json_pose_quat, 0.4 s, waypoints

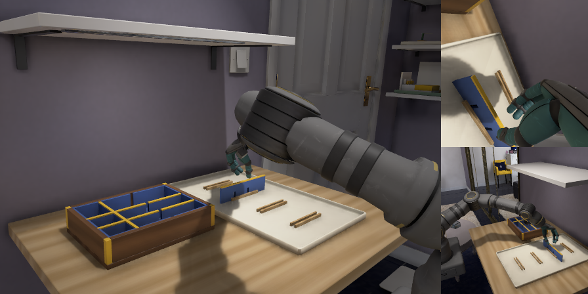R 627 -200 75, 0 -39 -92, 100 0 0, 24, tips 12 21 105, 17 58 105, 3 58 106. Base. Camera -8 457 360, 72 -65 -23, -67 -74 3
{"arm": {"position": [0.627, -0.200, 0.075], "rotation": [0.141, 0.692, 0.694, -0.139], "gripper": 0.024, "thumb": [0.012, 0.021, 0.105], "index": [0.017, 0.058, 0.105], "middle": [0.003, 0.058, 0.106]}, "base": [0.000, 0.000, 0.000]}

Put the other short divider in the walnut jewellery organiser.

{"arm": {"position": [0.630, -0.201, 0.040], "rotation": [0.142, 0.689, 0.697, -0.139], "thumb": [0.012, 0.021, 0.104], "index": [0.017, 0.057, 0.106], "middle": [0.003, 0.058, 0.105]}}
